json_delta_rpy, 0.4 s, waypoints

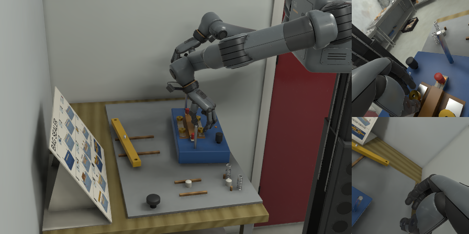R 479 -331 208, 0 0 -100, 100 0 0, 27, tips 17 25 123, 25 68 124, 6 69 124, -13 40 66. L 426 -29 95, 2 0 -100, 88 -48 2, 21, tips 17 -28 123, 25 -66 124, 6 -63 124, -13 -42 57. Base. Camera 591 1430 840, -4 -90 -44, -100 3 3

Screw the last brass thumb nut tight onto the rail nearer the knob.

{"right": {"position": {"x": 0.1, "y": 0.8, "z": 0.2}, "rotation": {"roll": -0.1, "pitch": 0.0, "yaw": 0.0}, "thumb": {"thumb_x": -0.1, "thumb_y": -0.2, "thumb_z": 0.0}, "index": {"index_x": -0.3, "index_y": 1.0, "index_z": 0.0}, "middle": {"middle_x": 0.0, "middle_y": 0.2, "middle_z": 0.1}, "ring": {"ring_x": -0.1, "ring_y": 0.0, "ring_z": 0.1}}, "left": {"position": {"x": 0.0, "y": 1.5, "z": -0.9}, "rotation": {"roll": -0.3, "pitch": 0.4, "yaw": 49.1}, "grip": 0.27, "thumb": {"thumb_x": 0.0, "thumb_y": 2.0, "thumb_z": 0.0}, "index": {"index_x": -0.1, "index_y": -1.5, "index_z": -0.1}, "middle": {"middle_x": 0.0, "middle_y": -4.9, "middle_z": -0.1}, "ring": {"ring_x": 0.0, "ring_y": 1.0, "ring_z": 5.0}}}
